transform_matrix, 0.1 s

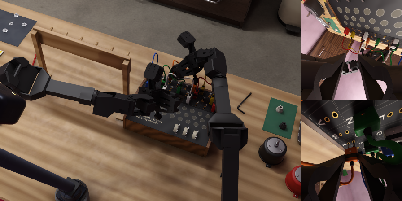R 543 -52 76, -10 64 -76, -91 24 33, 26. L 395 -140 179, 80 -39 -46, 18 88 -43, 24. Camera -344 -409 1271, 51 25 -82, 50 -87 4
right matrix: -0.391 -0.915 -0.104 0.543 -0.729 0.239 0.642 -0.052 -0.562 0.327 -0.760 0.076; gripper: 0.026
left matrix: -0.571 0.179 0.801 0.395 -0.262 0.885 -0.385 -0.140 -0.778 -0.430 -0.458 0.179; gripper: 0.024

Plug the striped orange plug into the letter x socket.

right matrix: -0.391 -0.914 -0.111 0.541 -0.732 0.236 0.639 -0.053 -0.558 0.331 -0.761 0.075; gripper: 0.022
